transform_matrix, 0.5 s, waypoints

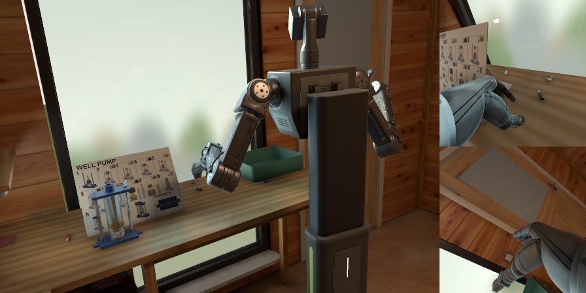R 399 -433 471, 75 65 12, 66 -74 -16, 81, tips 13 -10 103, 18 89 104, 3 90 105, -11 90 102, -24 88 86. L 421 336 125, 41 -29 -87, -57 -82 1, 18, tips 12 -18 104, 13 -61 105, 5 -37 63, -8 -34 56, -18 -33 50. Base. Camera -1014 732 656, 91 -31 -26, -34 -94 -8
right matrix: 0.011 0.658 0.753 0.399 -0.198 -0.736 0.647 -0.433 0.980 -0.156 0.122 0.471; gripper: 0.081; thumb: 0.013 -0.010 0.103; index: 0.018 0.089 0.104; middle: 0.003 0.090 0.105; ring: -0.011 0.090 0.102; little: -0.024 0.088 0.086
left matrix: 0.712 -0.572 0.408 0.421 -0.492 -0.820 -0.291 0.336 0.501 0.006 -0.865 0.125; gripper: 0.018; thumb: 0.012 -0.018 0.104; index: 0.013 -0.061 0.105; middle: 0.005 -0.037 0.063; ring: -0.008 -0.034 0.056; little: -0.018 -0.033 0.050
base: 0.000 0.000 0.000

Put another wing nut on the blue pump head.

right matrix: 0.011 0.659 0.752 0.400 -0.198 -0.736 0.648 -0.434 0.980 -0.156 0.123 0.471
left matrix: 0.597 -0.649 0.472 0.569 -0.504 -0.761 -0.408 0.315 0.624 0.006 -0.782 0.063; index: 0.012 -0.060 0.105; middle: 0.005 -0.037 0.062; little: -0.018 -0.033 0.051
